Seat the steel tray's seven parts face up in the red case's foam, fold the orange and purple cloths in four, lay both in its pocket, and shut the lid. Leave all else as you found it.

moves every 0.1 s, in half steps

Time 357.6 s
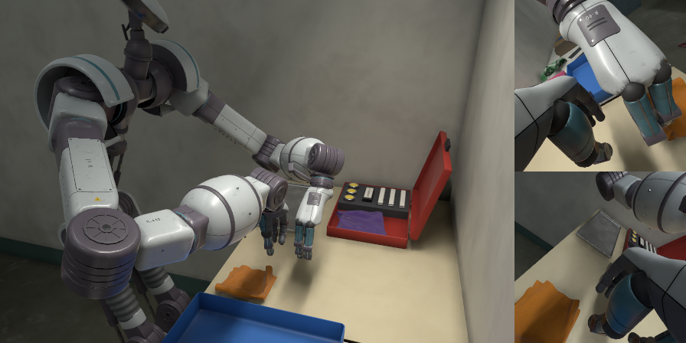C522 R509665520504600499532500595042t521527653i529590655m506589654e433599407 L530665515498600501529500596042t521473653i530411654m506411655e512642641

R435518474 L432518471
R436518476 L431520473
R431520480 L430520476
R430526482e440490481 L426524477
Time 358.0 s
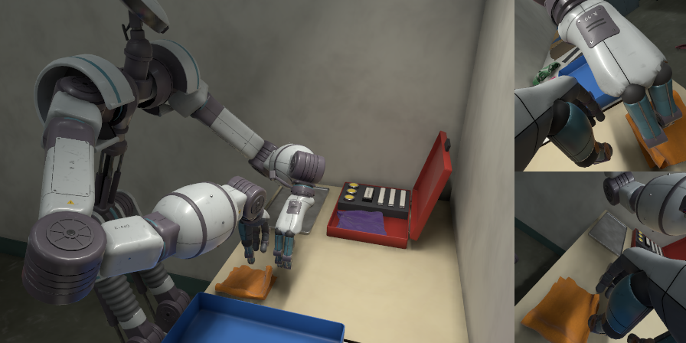C522 R496668515504600498532500595042t521527653i529590655m506589654e419599403 L516669509498600501530500595042t521473653i530411654m506411655e508647638

R428530485 L425530481
R433532485 L430534482
R440538489 L439540485
R451540490 L450540488
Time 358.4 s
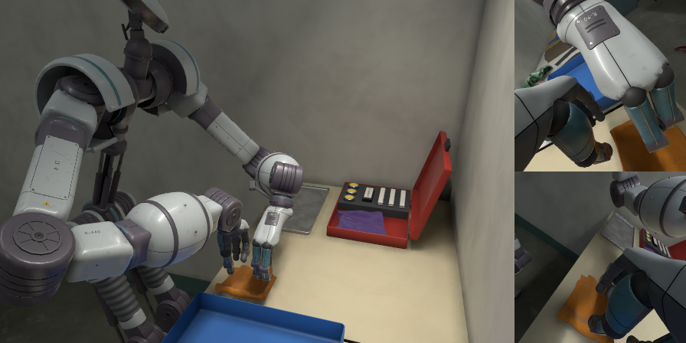C522 R482675512503600498532500595042t521527653i529590655m506589654e408598400 L502675506498600501530500595042t521473653i530411654m506411655e502652636

R466542492 L467542494
R480540496 L478540496
R489532497 L489532499
R496520499 L496522499
